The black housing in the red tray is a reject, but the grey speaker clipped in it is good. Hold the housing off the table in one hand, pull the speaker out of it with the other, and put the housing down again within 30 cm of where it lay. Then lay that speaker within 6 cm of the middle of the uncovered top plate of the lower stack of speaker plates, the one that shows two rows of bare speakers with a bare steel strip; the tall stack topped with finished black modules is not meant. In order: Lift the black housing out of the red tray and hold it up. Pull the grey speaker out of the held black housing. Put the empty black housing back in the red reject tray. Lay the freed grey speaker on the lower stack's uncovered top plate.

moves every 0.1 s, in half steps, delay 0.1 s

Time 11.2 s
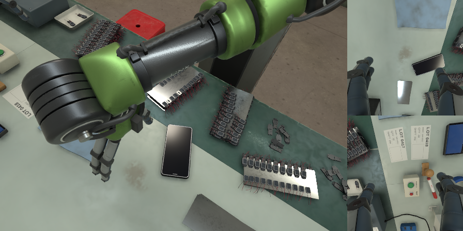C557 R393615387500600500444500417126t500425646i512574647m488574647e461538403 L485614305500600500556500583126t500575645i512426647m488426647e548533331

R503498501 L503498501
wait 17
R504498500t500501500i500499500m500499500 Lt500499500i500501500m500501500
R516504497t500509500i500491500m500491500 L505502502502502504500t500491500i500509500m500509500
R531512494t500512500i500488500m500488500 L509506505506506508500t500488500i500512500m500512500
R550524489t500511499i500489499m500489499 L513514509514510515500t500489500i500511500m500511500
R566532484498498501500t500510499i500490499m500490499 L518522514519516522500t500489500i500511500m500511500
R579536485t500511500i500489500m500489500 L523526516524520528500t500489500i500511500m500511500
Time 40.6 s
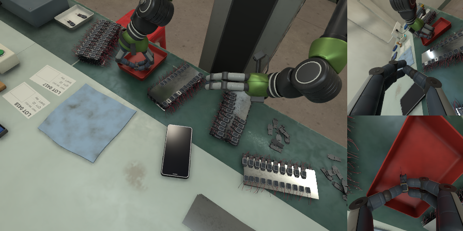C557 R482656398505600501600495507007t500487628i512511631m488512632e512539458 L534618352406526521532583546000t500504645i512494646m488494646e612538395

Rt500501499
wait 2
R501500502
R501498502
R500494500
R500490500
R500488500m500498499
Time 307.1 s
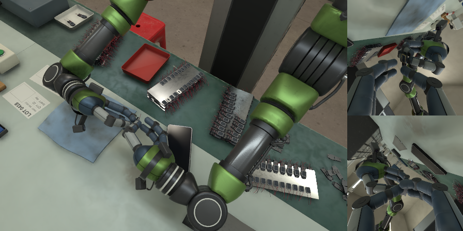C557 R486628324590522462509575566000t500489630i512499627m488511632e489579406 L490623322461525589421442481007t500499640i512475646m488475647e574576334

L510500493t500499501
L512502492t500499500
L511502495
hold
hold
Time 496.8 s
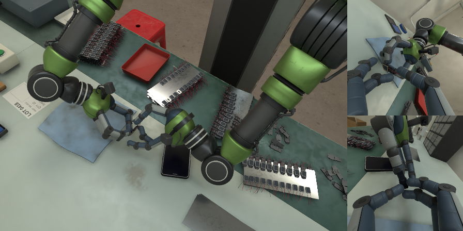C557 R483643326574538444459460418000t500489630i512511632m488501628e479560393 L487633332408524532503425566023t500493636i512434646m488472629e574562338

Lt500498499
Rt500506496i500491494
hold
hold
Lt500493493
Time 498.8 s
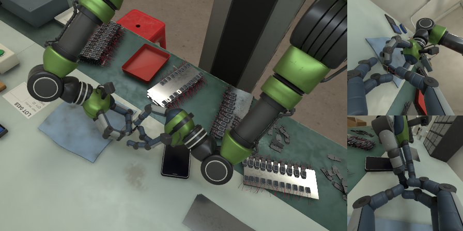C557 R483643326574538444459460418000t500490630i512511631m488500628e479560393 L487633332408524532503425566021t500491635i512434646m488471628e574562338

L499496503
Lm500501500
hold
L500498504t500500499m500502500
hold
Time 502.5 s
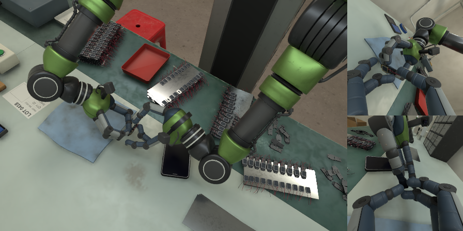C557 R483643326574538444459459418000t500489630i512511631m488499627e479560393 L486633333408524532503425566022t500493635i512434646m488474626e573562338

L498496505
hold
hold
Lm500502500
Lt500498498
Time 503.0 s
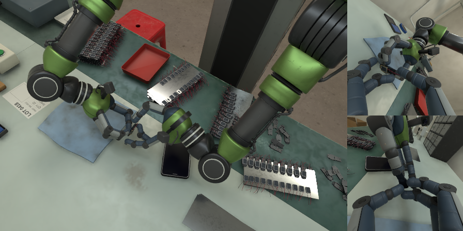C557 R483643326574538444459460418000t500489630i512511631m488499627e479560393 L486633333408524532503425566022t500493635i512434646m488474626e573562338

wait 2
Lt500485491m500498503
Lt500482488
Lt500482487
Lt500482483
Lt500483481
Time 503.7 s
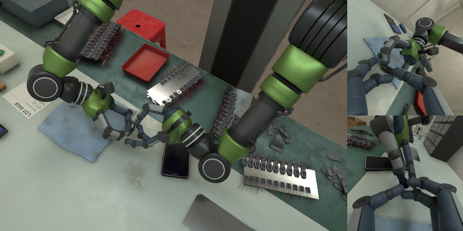C557 R483644326574538444459459418000t500490629i512512632m488498627e479559393 L486633333408524532503425566014t500484630i512434646m488470626e574562339

Rt500511493i500484489 Lt500486481
Lt500491484
Rt500507497i500481486 Lt500496489
Lt500501495
Rt500506499i500482487m500498500 Lt500507504
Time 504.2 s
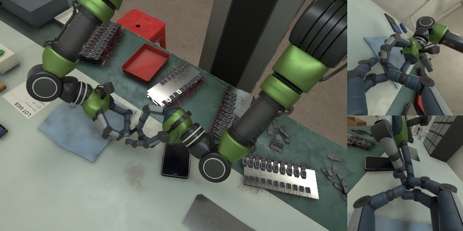C557 R483643326574538444459459418000t500493627i512514634m488499626e479560393 L486633334408525532503425566011t500478620i512434646m488465629e573562338

Ri500481486 Lt500511511
Ri500480484 Lt500512514
Ri500481486 Lt500507510
Ri500482487 Lt500500504
Lt500504504
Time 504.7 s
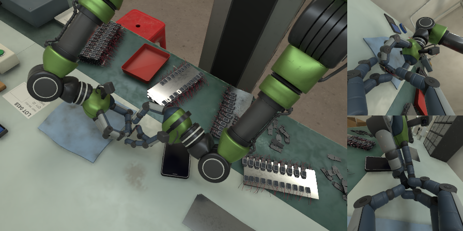C557 R483643326574538444459460418000t500491630i512513633m488499628e479560393 L486633334408524532503425566023t500492635i512434646m488470629e573562338

Lt500506504
Lt500505503
Rt500509495
Rt500510494m500497498
Ri500482488m500497497
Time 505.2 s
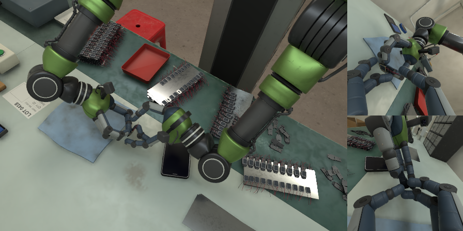C557 R483643326574538444459460418000t500490630i512512632m488498628e479560393 L486633334408524532503425566027t500496639i512434646m488470629e573562338

Rt500511493
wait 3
L501500502
L502500504
L504502505
L505502506
L507504506
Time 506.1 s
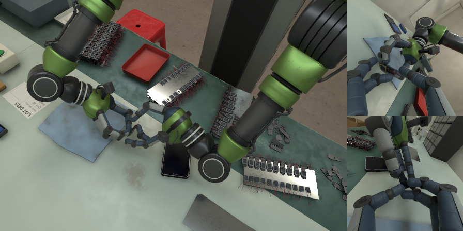C557 R483643326574538444459460418000t500490630i512512631m488498628e479560393 L486633334408524532503425566027t500496639i512434646m488470629e573562338

Rt500508496i500484490m500499499 L507502501
Rt500504497i500488493m500502500 L510502498
Rt500505497 L511500495
L510500493
Rt500507496i500491496 L508498494
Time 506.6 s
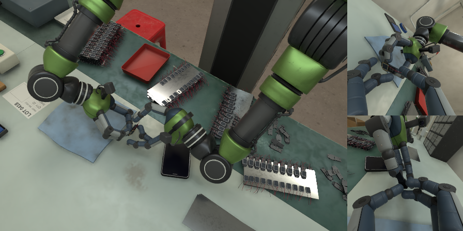C557 R483643326574538444459460418000t500488632i512509629m488500628e479560393 L487634333408524532503425566026t500496639i512434646m488471629e573562337

L506498495
hold
Lt500500499
hold
Lt500499499
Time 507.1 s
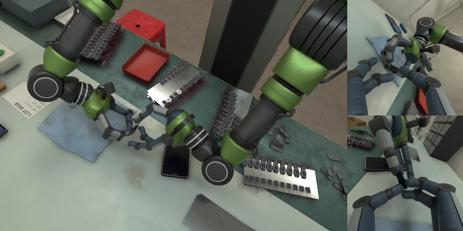C557 R483643326574538444459460418000t500488632i512509630m488500628e479560393 L488634332408524532503425566027t500497638i512434646m488471629e573562337

hold
hold
Rt500508495i500492497 L501498502499498498500t500498500
hold
L501498502499496498500
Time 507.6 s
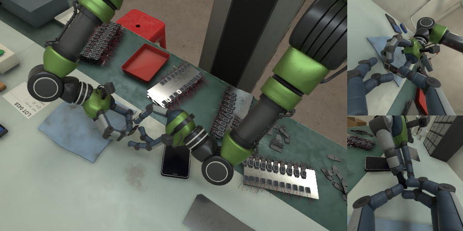C557 R483643326574538444459460418000t500489631i512510631m488500628e479560393 L488634332408525531502425566025t500495639i512434646m488471629e574562338

L501496502499496498500t500500501
L500496500498496496500t500501500
L500496500498496496500t500502500
L500498500498496496500t500501500
L500498500498496496500
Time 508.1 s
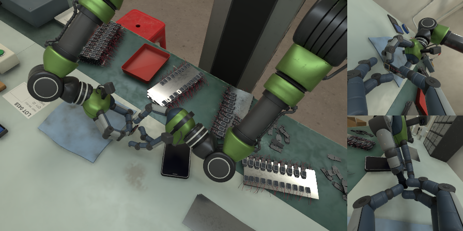C557 R483643326574538444459460418000t500489631i512510631m488500628e479560393 L487634332408527529499426567027t500496639i512434646m488471629e577564341

L500498500498496496500
L500498500498496496500
L500496500498496496500
L500496500498496496500
L500496500498496496500
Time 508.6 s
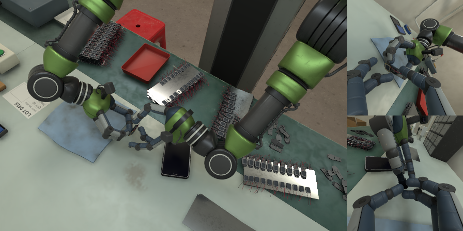C557 R483643326574538444459460418000t500489631i512510631m488500628e479560393 L487633332408530526495426567027t500497639i512434646m488471629e580565344

hold
L500498500499496498500
hold
hold
hold
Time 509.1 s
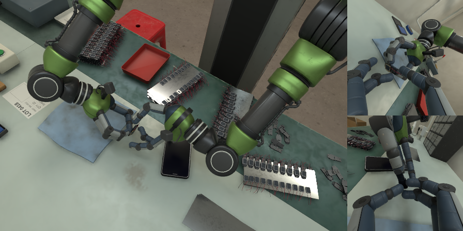C557 R483643326574538444459460418000t500489631i512510631m488500628e479560393 L487633332408531524493427568027t500496639i512434646m488471629e582565346

hold
Lt500496497
Rt500508494i500493496
hold
Lt500496497
Lt500495497
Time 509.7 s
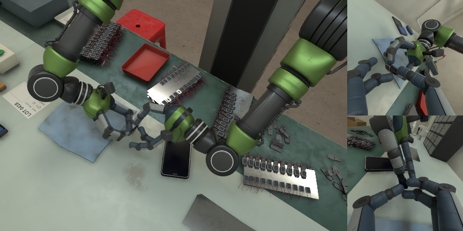C557 R483643326574538444459460418000t500489630i512511631m488500628e479560393 L487633332408531524493427568023t500493637i512434646m488471629e582565346

Lt500495497
hold
Lt500499499
Lt500501500
Lt500504501
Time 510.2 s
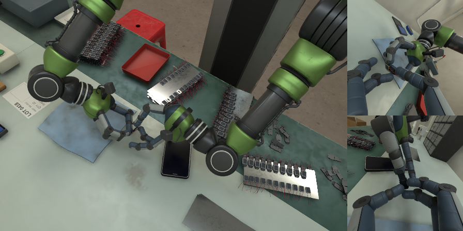C557 R483643326574538444459460418000t500490630i512511632m488500628e479560393 L487633332408531524493427568020t500490635i512434646m488471629e582565346

Lt500505502
Lt500505502
Lt500502502
Lt500498500
Lt500493496
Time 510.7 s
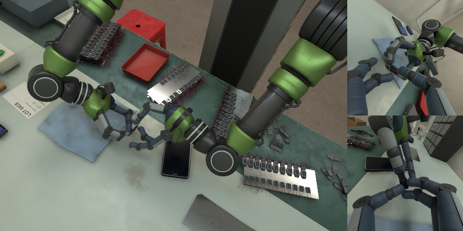C557 R483643326574538444459460418000t500490630i512512632m488500628e479560393 L487633332408531524493427568026t500496637i512434646m488471629e582565346

hold
Lt500494495
Rt500506496i500490495 Lt500493494
Lt500492493
Lt500492494
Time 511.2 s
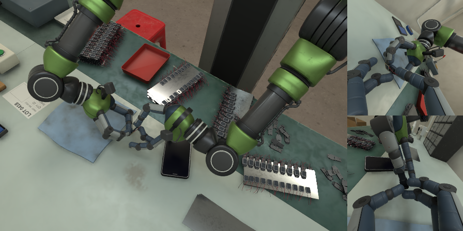C557 R483643326574538444459460418000t500490630i512512632m488500628e479560393 L487633332408531524493427568019t500488632i512434646m488471629e582565346

hold
Lt500495497m500501500
Rt500506497i500489493 Lt500497499
Rt500508496i500488493m500499500 Lt500500501
Rt500509495i500487492m500498499 Lt500501501
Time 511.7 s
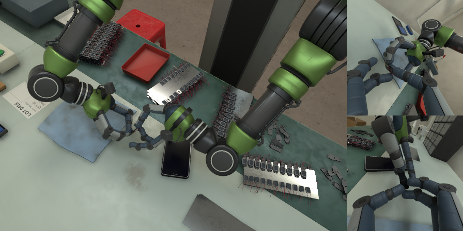C557 R483643326574538444459460418000t500490630i512512632m488500628e479560393 L487633332408531524493427568017t500486632i512434646m488470629e582565346

Rt500510494i500485491m500497499 Lt500503501
Rt500509494i500486491 Lt500503500
Rt500505497i500489493m500501500 Lt500502499
Lt500500498
Lt500497497
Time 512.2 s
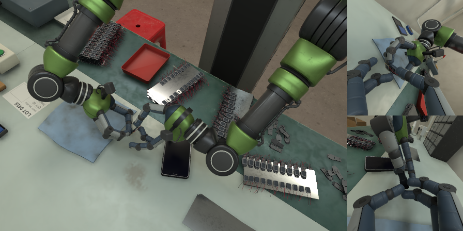C557 R483643326574538444459460418000t500490630i512512632m488500628e479560393 L487633332408531524493427568021t500491634i512434646m488471629e582565346

L501498502t500495497
L499498503t500493497
Lt500493498
L499498503t500493498
L499498503t500495498
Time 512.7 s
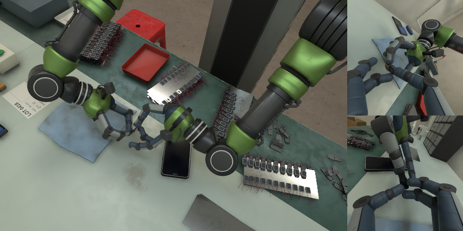C557 R483643326574538444459460418000t500490630i512512632m488501628e479560393 L487633332408531524493427568017t500487633i512434646m488470629e582565346

Rt500507496i500488492m500499500 Lt500497498
Rt500508496i500487492m500498500 Lt500500498
Rt500509495i500486491m500497499 Lt500502497
Rt500511494i500485490m500496498 Lt500504497
Rt500510495i500485491m500497499 Lt500503497
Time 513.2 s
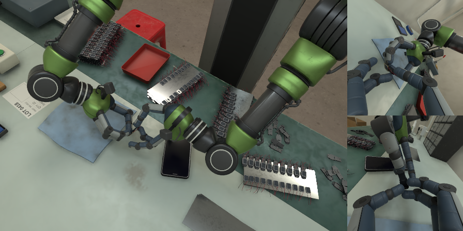C557 R483643326574538444459460418000t500490630i512512632m488499628e479560393 L486633332408531523492427568019t500488632i512434646m488470629e582565347

Rt500505498i500488493m500501501 Lt500501499
Lt500498501
Ri500489493 Lt500495502
Rt500506497 L501498502t500492502
L499498503t500491501
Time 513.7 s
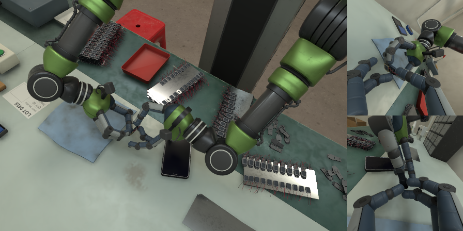C557 R483643326574538444459460418000t500490631i512511632m488500628e479560393 L486633332408531524493427568020t500489634i512434646m488470629e582565346

L498498505t500492499
Rt500507496i500489493m500500499 L498498505t500494495
Rt500508495i500488492m500499499
Rt500509494i500487491m500498498 Lt500496495
Rt500510493i500486491m500497498
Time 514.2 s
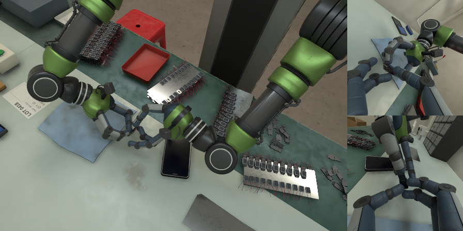C557 R483643326574538444459460418000t500490631i512511632m488500628e479560393 L486633332408531523493427568017t500485635i512434646m488468629e583565347

Rt500512492i500485490m500496497 Lt500496497
Ri500484489m500496497
Rt500513492
Ri500483489m500496498
hold
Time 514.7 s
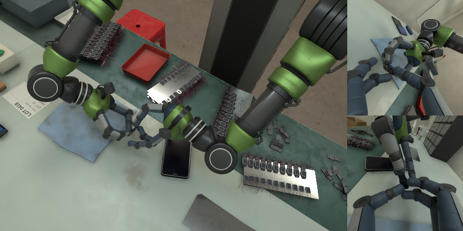C557 R483643326574538444459460418000t500490630i512511632m488498627e479560393 L486633333408531524492427568017t500486635i512434646m488469629e583565347

hold
L499498503
L497498504
hold
L498498505
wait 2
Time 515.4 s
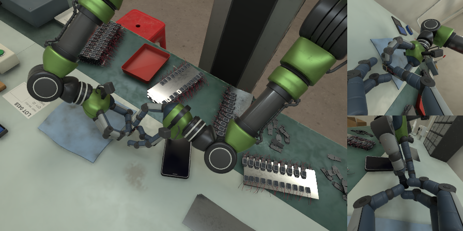C557 R483643326574538444459460418000t500490630i512511632m488498627e479560393 L486633333408532523492427568017t500486635i512434646m488468629e583565347

L499498503
hold
hold
Lt500500495
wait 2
Lt500499497
Lt500499497
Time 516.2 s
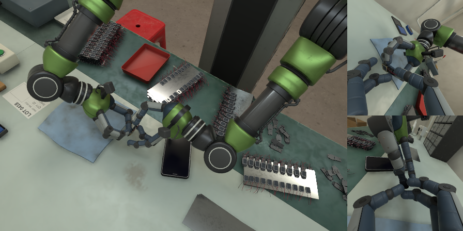C557 R483643326574538444459460418000t500490630i512511632m488498627e479560393 L486633333408532523492427568020t500489631i512434646m488469628e583565347

Lt500499496
hold
Lm500504500
hold
Lt500498498
Lm500505500
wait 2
L500498504m500506499
L498496505
L496496506m500507499
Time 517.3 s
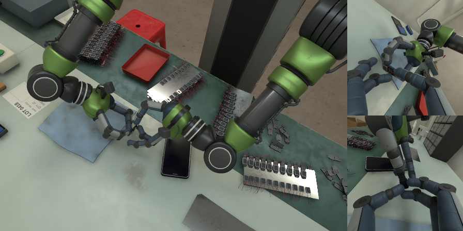C557 R483643327574537444459460418000t500490630i512511632m488498627e479560393 L485633333408532523492427568021t500490631i512434646m488469628e583565347

L496496506
Lm500507499
hold
Lm500508498
hold
Lm500508498
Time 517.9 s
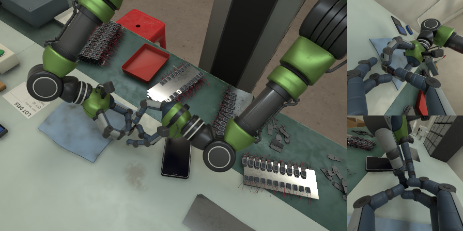C557 R483643327574537444459460418000t500490630i512511632m488498627e479560393 L485633333408532523492427568021t500490631i512434646m488470627e583565347

hold
hold
Lm500506500
L498498501
hold
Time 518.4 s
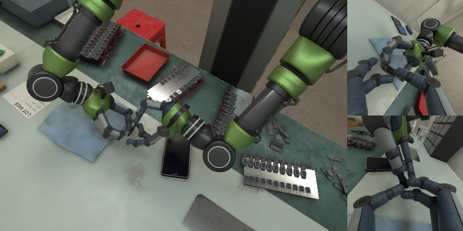C557 R483643326574538444459460418000t500490630i512512632m488498627e479560393 L485633334408532524492427568018t500490631i512434646m488475625e583565347

Lt500498499m500501501
L498498501t500499499m500499502
Lm500498502
Lt500499499
Lm500497502
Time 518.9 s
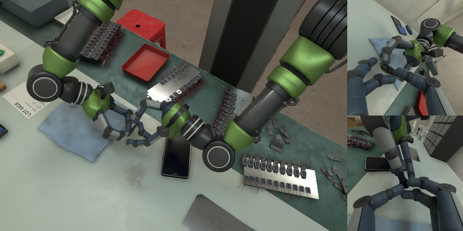C557 R483643326574538444459460418000t500490631i512512632m488498627e479559392 L485633334408532524492427568017t500490631i512434646m488477625e582565347

Lt500503502m500501500
Lt500506504m500501500
Lt500507505m500500501
Lt500503502m500500501
Lt500498499
hold
